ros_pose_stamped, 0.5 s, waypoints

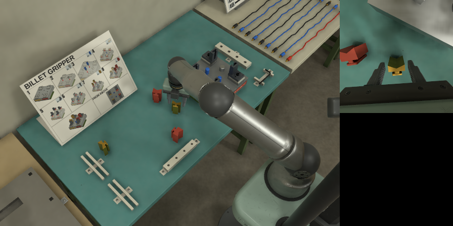R 579 22 60, 0 0 -100, -87 -49 0, 52. Base. Camera -17 663 1251, 40 -40 -82, -71 -71 0
pose: {position: {x: 0.5786, y: 0.0216, z: 0.0601}, orientation: {x: 0.863, y: -0.505, z: 0.000, w: 0.000}}
gripper: {position: 0.0522}
base: {forward: 0.0000, left: 0.0000, turn_left: 0.000}

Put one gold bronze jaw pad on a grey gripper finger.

pose: {position: {x: 0.5787, y: 0.0218, z: 0.0491}, orientation: {x: 0.863, y: -0.505, z: 0.001, w: 0.000}}
base: {forward: 0.0000, left: -0.0001, turn_left: 0.000}
